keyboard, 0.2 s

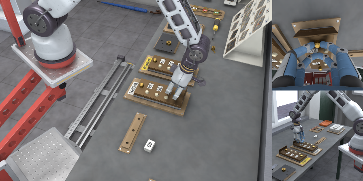R 159 773 730, -22 97 11, -43 0 -90, 11, tips 18 -14 145, 18 13 145, -18 4 145, -18 -5 145. Base. Camera 830, 1 72 69, 100 -1 0

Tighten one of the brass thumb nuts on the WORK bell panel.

> d1 w1 e6 x11
